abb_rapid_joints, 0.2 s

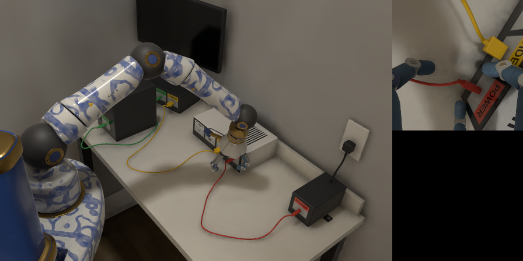R joints 39 63 -38 79 60 62 -52, 387 -450 43, 25 15 -96, 70 -71 8, 71, tips 0 -42 143, 36 24 143, -37 26 142. Torso joints 527. Base. Camera -695 -415 1000, 79 5 -61, 10 -99 4
MoveAbsJ [38.9,62.7,-38.0,79.1,60.1,62.4,-52.5], vmax, fine, tool0;
g_MoveTo 71.4;
Set_thumb [0.0,-41.9,142.9];
Set_index [35.9,24.5,143.3];
Set_middle [-37.4,26.5,141.7];
Set_torso [527.3];
Set_base [0.0,0.0,0.0];

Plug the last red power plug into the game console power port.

MoveAbsJ [38.9,60.9,-38.8,79.6,58.9,63.8,-51.6], vmax, fine, tool0;
g_MoveTo 119.6;
Set_thumb [0.0,-57.4,146.4];
Set_index [66.9,42.0,145.3];
Set_middle [-65.6,40.9,145.6];
